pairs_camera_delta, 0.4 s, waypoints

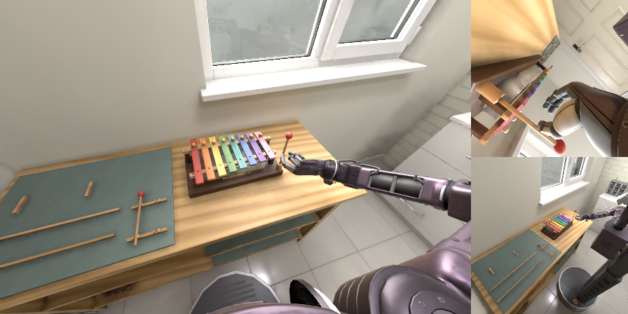R 182 -4 551, -52 -62 59, -85 38 -35, 21, tips 13 22 104, 20 56 105, 6 56 105, -8 34 56, -18 32 50. Base. Head -13 47. Camera 550, 0 -68 -73

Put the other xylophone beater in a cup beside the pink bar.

position x=-137 y=+34 z=-43 rotation rx=-23.3 ry=+9.6 rz=-4.4 thumb thumb_x=+0 thumb_y=+0 thumb_z=+0 index index_x=+0 index_y=+0 index_z=+0 middle middle_x=+0 middle_y=+1 middle_z=+0 ring ring_x=+0 ring_y=+0 ring_z=-1 little little_x=+0 little_y=+1 little_z=+0 | base forward=+0 left=+0 turn_left=+0.0 | head pan=+0.1 tilt=+0.0
